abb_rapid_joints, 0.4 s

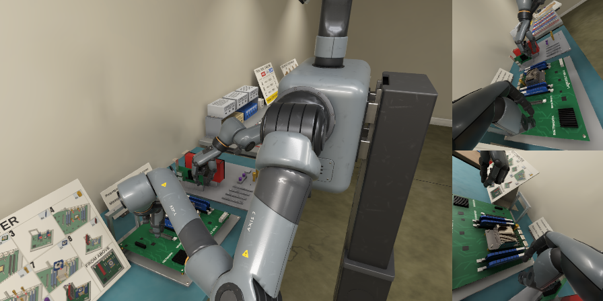R joints 7 61 -47 129 22 -46 32, 451 -138 108, 7 2 -100, 80 59 6, 9, tips 17 28 124, 25 64 125, 6 44 75, -13 40 67. L joints -4 43 -19 127 56 -69 -27, 432 171 117, 0 0 -100, -46 89 0, 0, tips 17 -36 124, 24 -56 125, 6 -44 75, -13 -40 67. Torso joints 780. Base. Camera -33 741 702, 37 -83 -43, -91 -41 0
T_ROB_R: MoveAbsJ [7.5,60.8,-47.4,128.6,21.8,-46.3,31.5], vmax, fine, tool0;
T_ROB_R: g_MoveTo 9.5;
T_ROB_R: Set_thumb [16.8,28.2,123.9];
T_ROB_R: Set_index [25.1,64.3,125.1];
T_ROB_R: Set_middle [5.6,44.0,74.7];
T_ROB_R: Set_ring [-13.1,40.1,66.7];
T_ROB_L: MoveAbsJ [-3.8,43.0,-18.7,127.1,56.4,-69.4,-27.3], vmax, fine, tool0;
T_ROB_L: g_MoveTo 0.0;
T_ROB_L: Set_thumb [17.0,-36.1,124.0];
T_ROB_L: Set_index [24.3,-56.3,125.1];
T_ROB_L: Set_middle [5.6,-43.9,75.4];
T_ROB_L: Set_ring [-13.1,-40.2,67.0];
Set_torso [780.5];
Set_base [0.0,0.0,0.0];

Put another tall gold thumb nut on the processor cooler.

T_ROB_R: MoveAbsJ [17.6,83.1,-55.2,130.2,59.9,-26.3,-4.0], vmax, fine, tool0;
T_ROB_R: g_MoveTo 9.7;
T_ROB_R: Set_thumb [16.9,27.9,123.9];
T_ROB_R: Set_index [24.7,64.8,125.1];
T_ROB_R: Set_middle [5.6,44.1,74.9];
T_ROB_R: Set_ring [-13.3,40.3,66.5];
T_ROB_L: Set_index [24.4,-56.1,125.1];
T_ROB_L: Set_middle [5.6,-43.9,75.7];
T_ROB_L: Set_ring [-13.1,-40.0,67.4];
